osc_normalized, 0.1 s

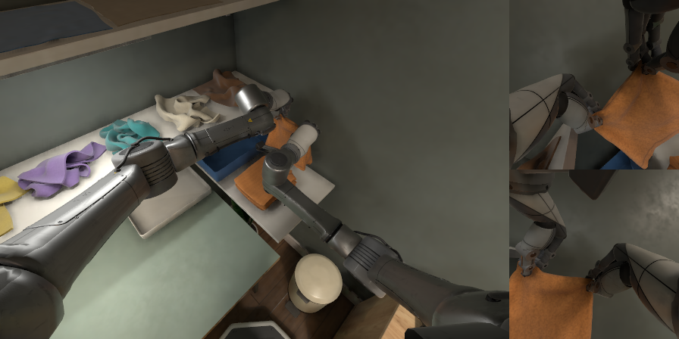R 724 -222 1125, 72 -37 -59, 29 -62 73, 0, tips 17 43 135, 27 59 137, 6 51 134, -11 51 131. L 830 -150 1127, 45 -13 -89, -49 80 -36, 3, tips 16 -37 135, 25 -55 136, 7 -57 137, -11 -52 132. Base. Camera 135 -6 1632, 64 -4 -76, -6 -100 0

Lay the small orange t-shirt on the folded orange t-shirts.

[0.004, 0.003, -0.041, 0.000, 0.000, 0.000, 1.00, 0.000, 0.000, 0.000, 0.000, 0.000, 0.000, 0.000, 0.000, 0.000, 0.000, 0.000, 0.000, 0.004, 0.004, -0.042, 0.000, 0.000, 0.000, 1.00, 0.000, 0.000, 0.000, 0.000, 0.000, 0.000, 0.000, 0.000, 0.000, 0.000, 0.000, 0.000, 0.000, 0.000, 0.000]
